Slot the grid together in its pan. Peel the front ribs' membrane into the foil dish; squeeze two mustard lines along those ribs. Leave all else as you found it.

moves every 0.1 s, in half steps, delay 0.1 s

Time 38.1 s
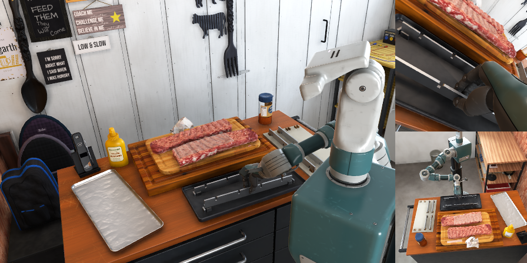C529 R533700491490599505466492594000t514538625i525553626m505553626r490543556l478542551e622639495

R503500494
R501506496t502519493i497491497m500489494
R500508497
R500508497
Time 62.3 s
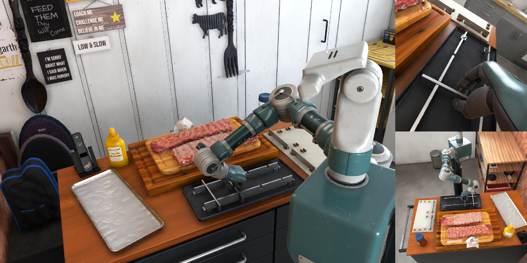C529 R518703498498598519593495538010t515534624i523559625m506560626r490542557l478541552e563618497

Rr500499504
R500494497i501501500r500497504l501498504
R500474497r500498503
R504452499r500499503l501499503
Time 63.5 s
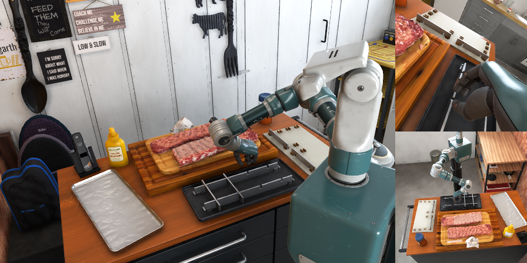C529 R534687521498598519593494537013t515533624i524561625m506561626r490540566l478539560e585609500

R558496580501502499500
R558498580
R558498580
R558496580e535504499
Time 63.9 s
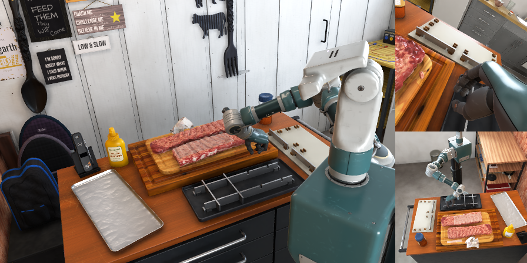C529 R546687539499598519593494536013t515533624i524561625m506561626r490540566l478539560e596611501

R558496580
R555496580503502500500e528520500
R557498579e525522500
R558498580e516520502
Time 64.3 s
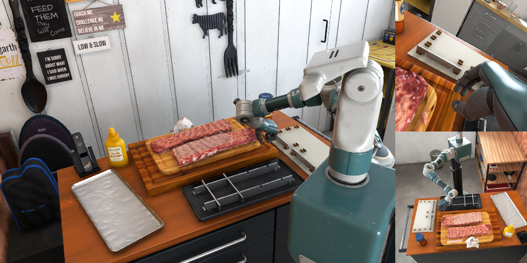C529 R557687555499598520593493535013t515533624i524561625m506561626r490540566l478539560e602612501

R558496580501500499500e514524500
R557500579
R555508574501502499500
R547518566
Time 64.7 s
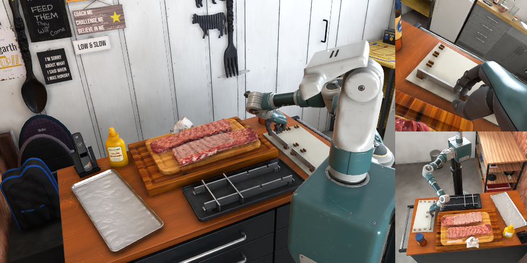C529 R570687574500598520593493535013t515533624i524561625m506561626r490540566l478539560e605617501

R530532543
R515538521
R506524506
R500506497
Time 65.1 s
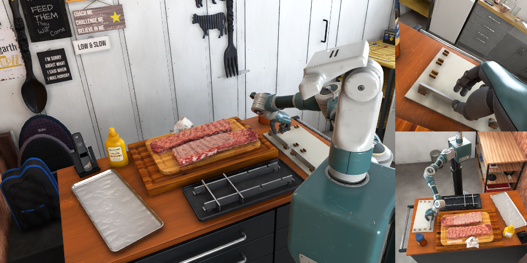C529 R577694583501598520594492534013t515533624i524561625m506561626r490540566l478539560e601621501

hold
hold
R503512500
R504524501501500499500
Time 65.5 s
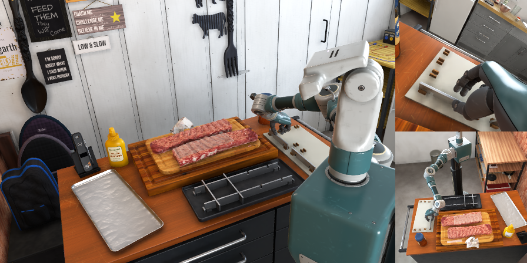C529 R576695583501598520594492534013t515533624i524561625m506561626r490540566l478539560e601621502

R504526501
R501524499
R501522496
R500520494
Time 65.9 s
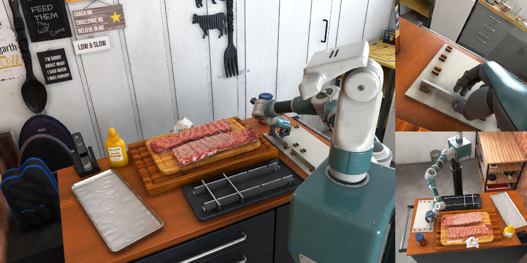C529 R577701583502598521594491534013t515533624i524561625m506561626r490540566l478539560e599624502

R500512497
hold
hold
Rt500502500i500497500m500496500
Rt500505500i500495500m500494500
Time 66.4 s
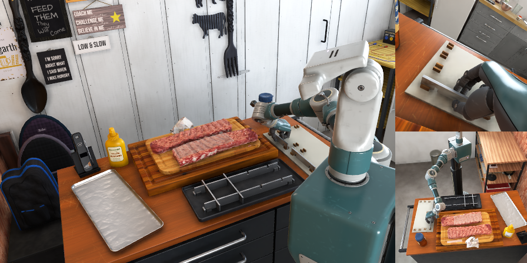C529 R577704584502598521594491534013t515533624i524561625m506561626r490540566l478539560e598626502

Ri500495500
Rt500504500i500494500m500494500
Ri500494500m500494500
Rt500501499i500498499m500499499
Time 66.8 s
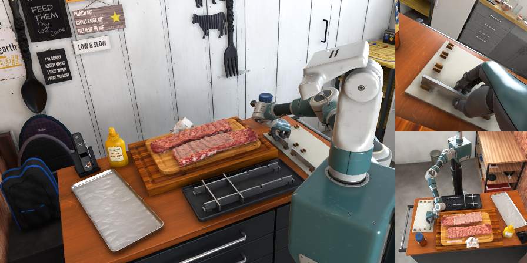C529 R577703584501598521594491534003t515537624i524556626m506555626r490540566l478539560e598626502

Rt501508497i499498498m500497497r500500499l500500499
Rt502516494i498496497m499495496r500500497l501500497
R500494494t502518493i498494497m499493496
R500476494t502516494r500500497
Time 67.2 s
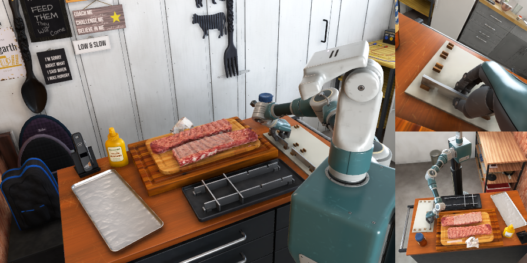C529 R577704584501598521594491534001t515538624i524554625m506554625r490540564l479539558e598626502

R501456496i498493497r500500497l501500498
R503448494l501500498
R503452494r500500497l500500498
R500470497r500500497l500500498
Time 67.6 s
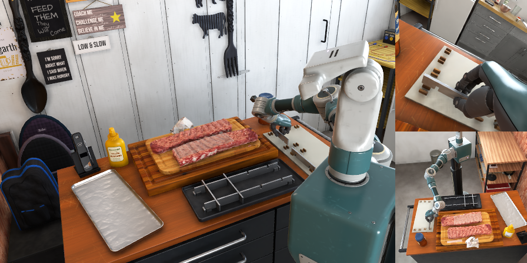C529 R577695583501598521594491534000t515539623i523554625m506554625r490540561l479539555e601622501

hold
Rr500501498l500501498
hold
R500494492
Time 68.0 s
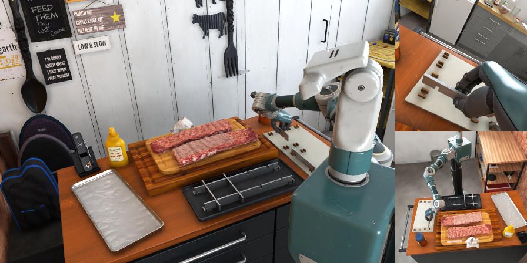C529 R577693584501598521594491534000t515539623i523554625m506554625r491540558l479540553e601621501

R495476480t501515495r499501498l500501499
R486458466
R477446447500498500500
R469444430r500502499l500501499
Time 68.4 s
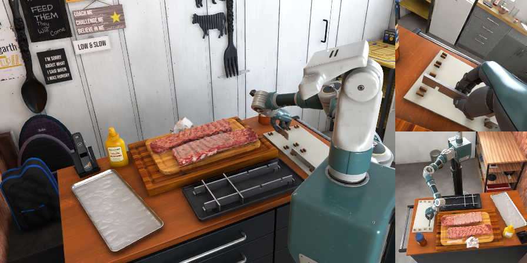C529 R576689580501598521594491534000t515539624i523554625m506554625r490541557l478541552e604619501

R463452419499498499500
R458466413499498499500
R456480409e506488497
R455490407500498500500e499488499
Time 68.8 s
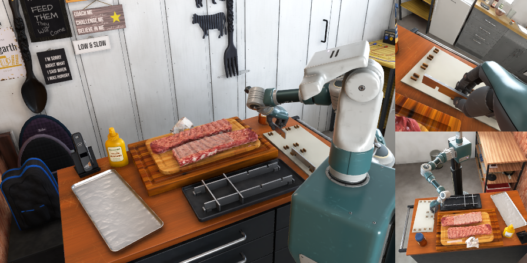C529 R566678562501598521593491536000t515539624i523554625m506554625r490543556l478542551e610614499

R455496407499496499500
R454500406
R455502404499498499500
R455504404
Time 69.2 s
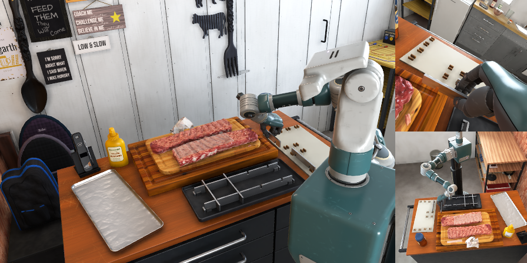C529 R558677545501598521592491538000t515539624i523554625m506554625r490543556l478542551e609613499

R455510407499498499500
R455518410e456498506
R458528416500498500500e453502506
R463532424500498500500e450496503
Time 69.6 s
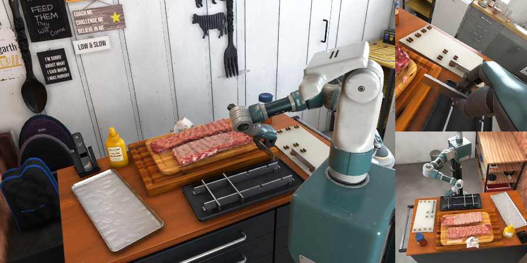C529 R548679526502598522591490539000t515539624i523554625m506554625r490543556l478542551e602612501

R469540433497498500500e452494502
R473542443e450502501
R478542454
R484536463500498500500
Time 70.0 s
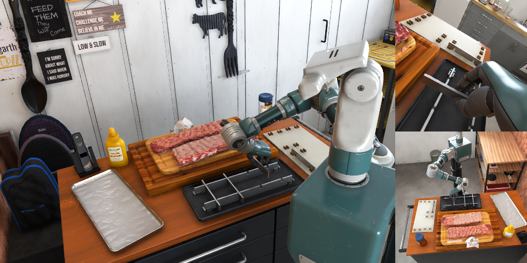C529 R541688511501598521591490540000t515539624i523554625m506554625r490543556l478542551e590612501

R492522477
hold
hold
hold
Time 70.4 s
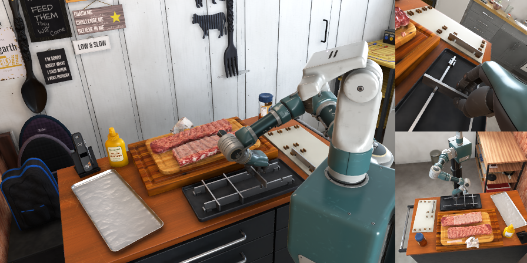C529 R539693507501598521591490541000t515539624i523554625m506554625r490543556l478542551e586614501

hold
hold
R497508497500502500500
R496516499500502503500
R497518500501502501500
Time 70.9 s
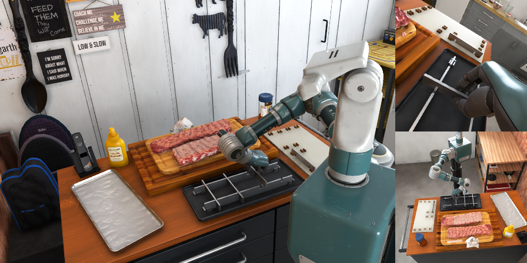C529 R539694507501598521591490541000t515539624i523554625m506554625r490543556l478542551e586615501

R500516497
R500518497500500500500t500515494i499493498
R500518497
R500516497
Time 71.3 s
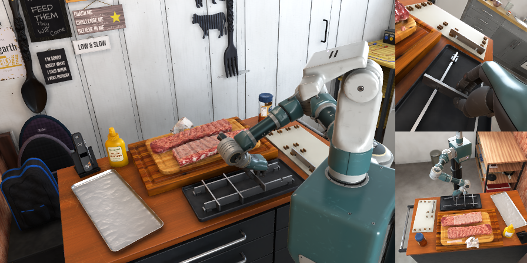C529 R538698507501598521591491540000t514539624i523554625m506554625r490543556l478542551e584617501

R500516497
R500516497
R500514497
R500508497
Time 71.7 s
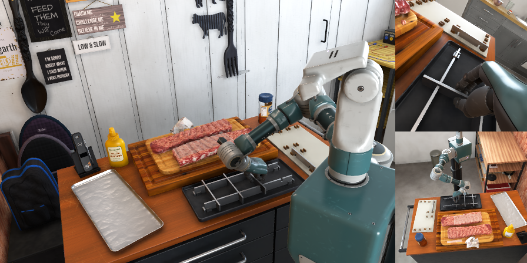C529 R538702507501598521591491540000t514539624i523554625m506554625r490543556l478542551e583619502

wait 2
Rt500507498i500497499m500496499
Rt499500500i500499500m500499500
Rt500499500i500501500m500501500
Rt500499500i499502500m500502500
R500502497t500498500i500503500m500503500
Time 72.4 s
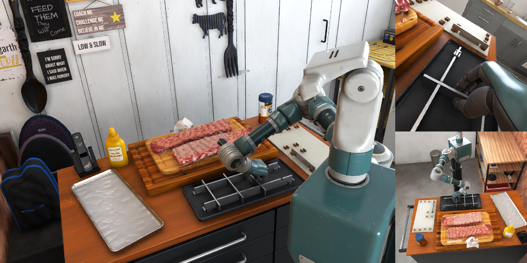C529 R538703507501598521591491540002t514537624i524555626m506555625r490543556l478542551e583619502

Rt500497500i500503500m500503500
Rt500496500i500503500m500503500
Rt500498500i500503500m500503500r500499504l501498502
Rt501499500l500499503
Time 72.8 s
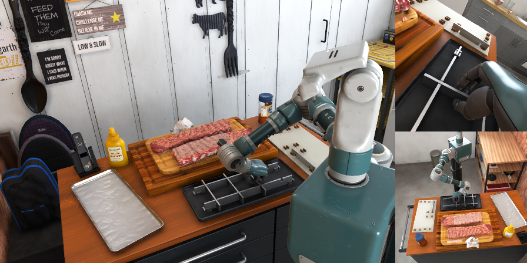C529 R538703507501598521591491540009t514534624i523559626m506559625r490543556l478542551e583620502

Rt501499500r500498507l501498506
R501484499l500500504
R503458497r500500504l500499502
R510442502r500500502l500500502
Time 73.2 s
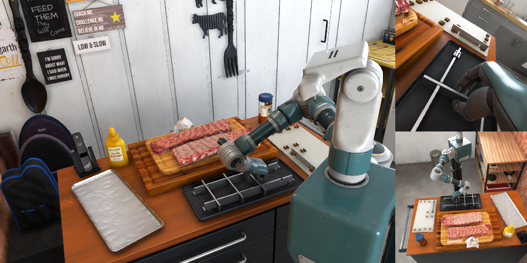C529 R539701507501598521591491540012t515533624i523560626m506560626r490541563l478540556e583619502

R521438507r500500502
R542448521500502500500
R569466537r500500502l500500501
R585482548500502500500r500499501l500500501
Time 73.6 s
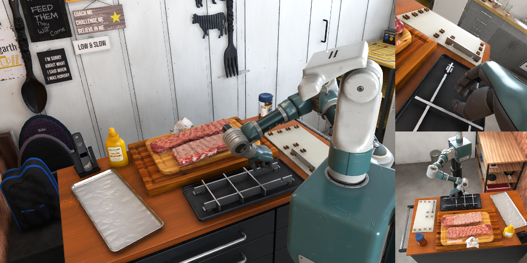C529 R547689512501598521592491539012t515533624i523560626m506560626r490541565l478540558e598614501

R594492551500502500500e602502485
R594498551500504500500
R591498551l501499501
R594498551
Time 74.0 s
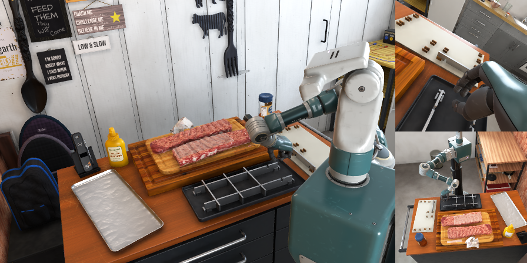C529 R568688524501598520592492537012t515533624i523561626m506560626r490540566l478540559e620616497

R594498551501502501500
R591506548501504501500
R587514547
R570526538501502499500
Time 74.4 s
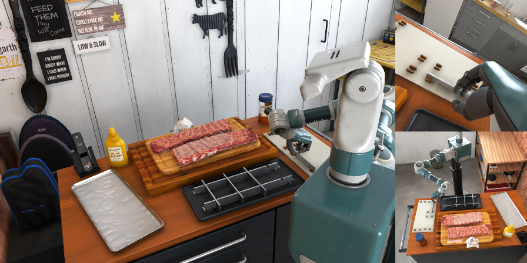C529 R588689535500598520593493536012t515533624i523561626m506560626r490540566l479539560e637623489

R542538523
R517534509
R504516501
hold
